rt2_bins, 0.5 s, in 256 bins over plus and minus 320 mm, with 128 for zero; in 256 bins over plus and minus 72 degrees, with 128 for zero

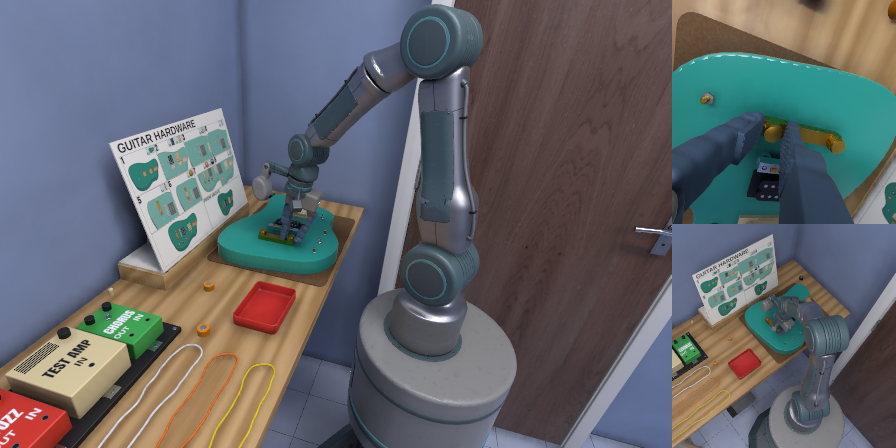R 430 -122 72, 19 2 -98, 98 11 19, 23. Base. Camera 58 655 575, 26 -84 -47, -94 -34 9

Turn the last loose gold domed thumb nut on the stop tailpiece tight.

0 128 129 128 128 128 138 190 128 128 128
